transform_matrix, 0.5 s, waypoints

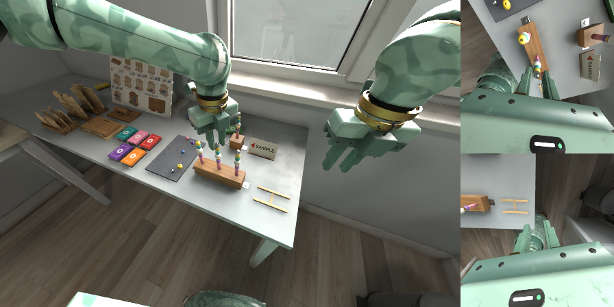R 440 -188 212, 0 1 -100, 0 -100 -1, 26. L 514 94 167, 0 0 -100, 67 -74 0, 22. Base. Camera 206 11 475, 66 9 -74, 14 -99 0
right matrix: 1.000 -0.001 -0.004 0.440 -0.001 -1.000 0.005 -0.188 -0.004 -0.005 -1.000 0.212; gripper: 0.026
left matrix: 0.742 0.670 0.005 0.514 0.670 -0.742 0.000 0.094 0.003 0.003 -1.000 0.167; gripper: 0.022
base: 0.000 0.000 0.000

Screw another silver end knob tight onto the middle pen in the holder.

right matrix: 1.000 -0.001 -0.003 0.440 -0.001 -1.000 0.005 -0.188 -0.003 -0.005 -1.000 0.212
left matrix: 0.727 0.686 0.003 0.512 0.686 -0.727 0.000 0.094 0.003 0.002 -1.000 0.168; gripper: 0.007
